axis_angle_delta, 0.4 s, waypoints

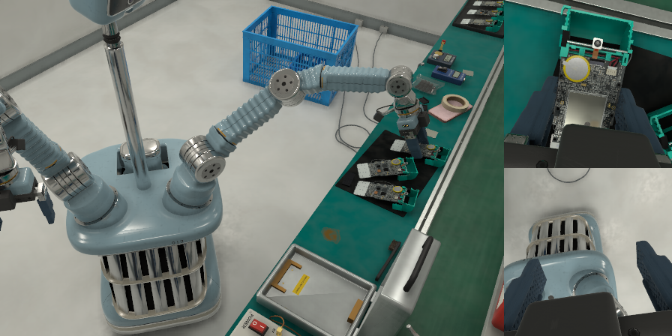R 425 -202 170, 0 0 -100, 0 -100 0, 94. L 231 839 25, 34 36 -87, 73 -68 0, 59. Camera 1104 127 894, -70 16 -69, 21 98 1

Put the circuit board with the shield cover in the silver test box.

right rotation: 0.69 -0.72 -0.01 0.1
left position: -0.1 -0.1 2.4; rotation: 0.47 0.08 0.88 0.1; gripper: 4.9
